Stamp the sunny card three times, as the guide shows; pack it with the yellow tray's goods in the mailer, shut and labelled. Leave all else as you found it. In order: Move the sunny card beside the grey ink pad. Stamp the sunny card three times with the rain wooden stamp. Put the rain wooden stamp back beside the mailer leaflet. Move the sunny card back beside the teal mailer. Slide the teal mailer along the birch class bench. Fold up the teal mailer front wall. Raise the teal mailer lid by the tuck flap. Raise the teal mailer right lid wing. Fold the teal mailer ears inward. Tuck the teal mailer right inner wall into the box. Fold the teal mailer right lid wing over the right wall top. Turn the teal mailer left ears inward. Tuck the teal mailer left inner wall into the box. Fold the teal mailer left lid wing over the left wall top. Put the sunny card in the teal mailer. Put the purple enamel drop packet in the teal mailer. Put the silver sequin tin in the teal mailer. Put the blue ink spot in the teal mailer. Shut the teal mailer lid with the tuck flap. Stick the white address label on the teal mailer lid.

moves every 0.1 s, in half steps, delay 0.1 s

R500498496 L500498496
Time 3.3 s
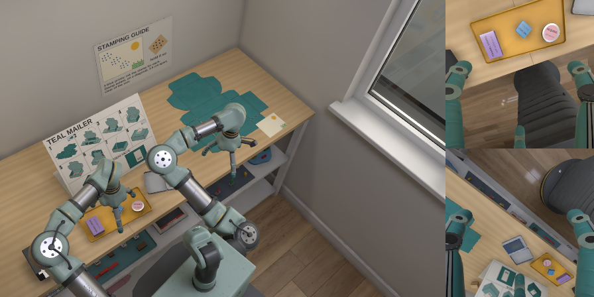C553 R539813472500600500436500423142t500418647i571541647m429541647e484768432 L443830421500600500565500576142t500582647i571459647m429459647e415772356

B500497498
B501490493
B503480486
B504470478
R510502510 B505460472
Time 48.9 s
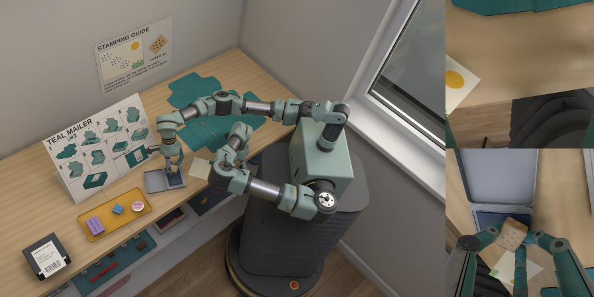C553 R489866497512598488522509597029t500462653i513507647m489508647e538817546 L559879510503600500549498587142t500609627i595445629m405445629e537803445

R557464538502468500500
R570492544502462500500
R572500545500460500500e522510569
R572504545500460498500e522510563
R572506545500460498500e524510561 L506506496i497502503
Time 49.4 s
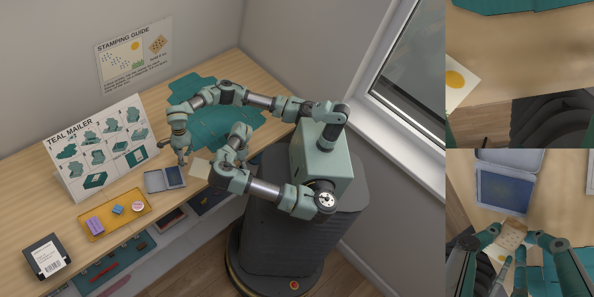C553 R501859505514599491500509600029t500462653i513507647m489508647e541812559 L559879510503600500549498587142t500609627i595445629m405445629e537803445

R570516544500460498500e526510559
R563526540500464498500e526518553
R543524526500476498500 Li497503503
hold
Li496503504
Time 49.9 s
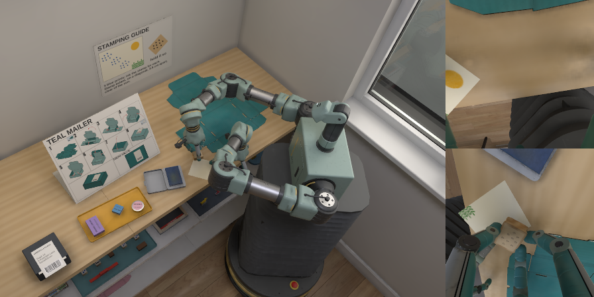C553 R515863514516599495472509596029t500462653i513507647m489508647e547816572 L559880510503600500549498587142t500609627i596444628m405445629e537803445

hold
hold
R500522498496502498500
R496546498492504496500 Li495503504
R498554498
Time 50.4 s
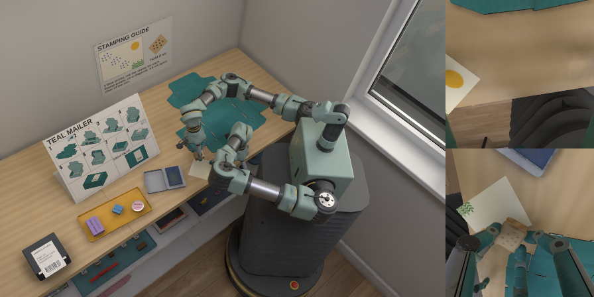C553 R515864514517598495471510595029t500462653i513507647m489508647e547816573 L559879510503600500549498587142t500609627i596445628m405445629e537803445

R498538498
R500520498
R502510498
R502506498
R502504498
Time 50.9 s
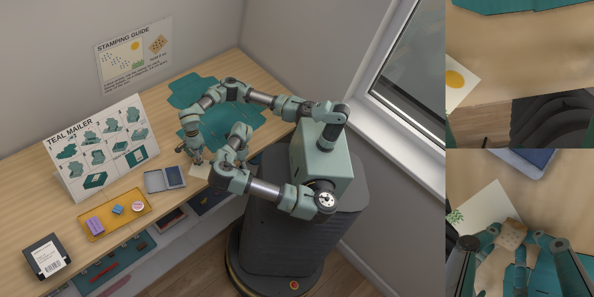C553 R514873514519598492473513595029t500462653i513507647m489508647e548822573 L559879510503600500549498587142t500609627i595445629m405445629e537803445

R502502500 Li496502503
hold
hold
hold
hold
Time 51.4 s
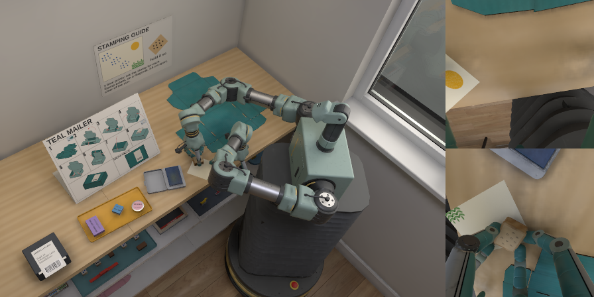C553 R515873514519598492473513595029t500461653i513507647m489507647e548823573 L559879510503600500549498587142t500609627i595445629m405445629e537803445

R500504500
hold
R500506500 Li497502503
hold
hold
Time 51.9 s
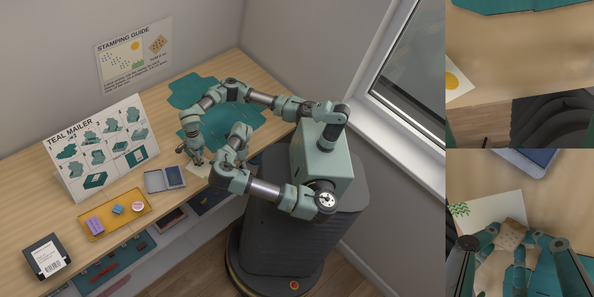C553 R515873514519598491473514595029t500460653i512506647m488506647e548823573 L559879510503600500550498587142t500609627i596445628m405445629e537803445

hold
R500502500 Li495503504
R500500500
R500498500 Li494503505
R498496500
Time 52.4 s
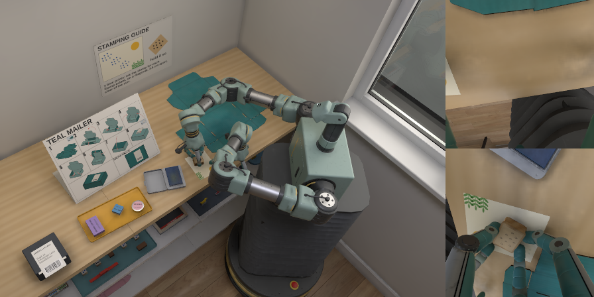C553 R515873514519598491473514595029t500460653i512506647m488506647e548823573 L559880510503600500549498587142t500609627i596445628m405445629e537803445

R500494500
R500492500
R502490498
R502490498
R502490498
